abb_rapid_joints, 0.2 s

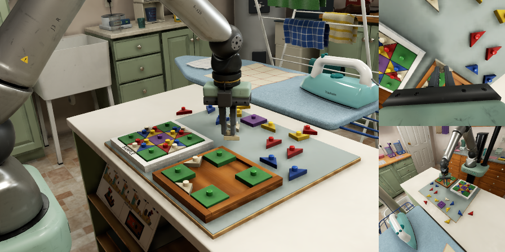R joints 8 34 9 99 -6 47 -37, 576 -9 84, 0 0 -100, 66 -75 0, 12. Torso joints 540. Base. Camera 35 -685 473, 49 78 -40, 83 -56 -7
MoveAbsJ [7.6,34.4,8.8,98.5,-6.5,47.3,-36.9], vmax, fine, tool0;
g_MoveTo 11.9;
Set_torso [540.2];
Set_base [0.0,0.0,0.0];

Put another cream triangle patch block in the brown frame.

MoveAbsJ [13.0,32.4,8.5,102.2,-6.2,45.7,-42.2], vmax, fine, tool0;
g_MoveTo 0.0;
Set_base [-0.1,-0.2,0.0];
